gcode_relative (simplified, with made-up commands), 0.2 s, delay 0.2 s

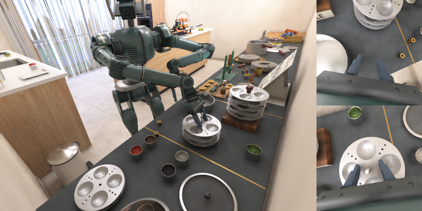R 614 21 873, 45 14 -88, 28 -96 0, 52. L 388 76 883, 45 -14 -88, -29 -96 1, 42. Base. Camera 1002 -474 1350, -72 46 -52, 57 82 -7

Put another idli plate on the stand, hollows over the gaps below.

T1 G91 G1 X0.3 Y0.4 Z0.4 A0.0 B0.0 C0.0 S63.8
